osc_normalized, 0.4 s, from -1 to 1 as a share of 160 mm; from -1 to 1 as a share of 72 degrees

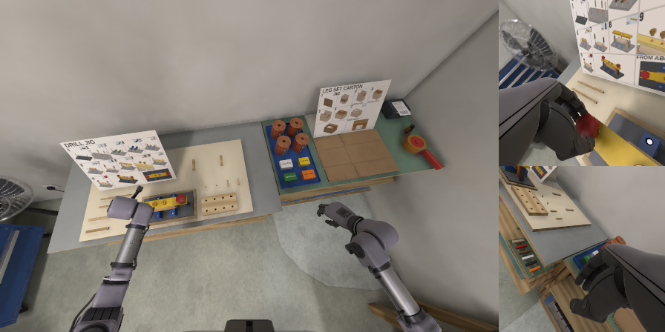R 310 -320 188, 0 0 -100, 82 57 0, 22, tips 15 29 124, 22 66 126, 5 65 125, -11 40 66, -27 38 60. L 364 533 151, 0 0 -100, -25 -97 0, 30, tips 14 -24 124, 22 -68 125, 5 -69 125, -11 -40 63, -27 -38 57. Base. Head 0 66. Camera 220 0 928, 41 0 -91, 0 -100 0

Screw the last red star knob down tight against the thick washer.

[0.000, 0.000, 0.000, 0.000, 0.000, 0.000, 0.55, 0.000, 0.000, 0.000, 0.000, 0.000, 0.000, 0.000, 0.000, 0.000, 0.000, 0.000, 0.000, 0.000, 0.000, 0.000, -0.001, 0.001, -0.003, 0.000, 0.001, -0.188, 0.69, 0.000, 0.000, 0.000, 0.000, 0.012, 0.000, 0.000, 0.007, -0.001, -0.001, -0.001, -0.027, 0.000, 0.000, -0.010, 0.000, 0.000, 0.000, 0.000, 0.000]
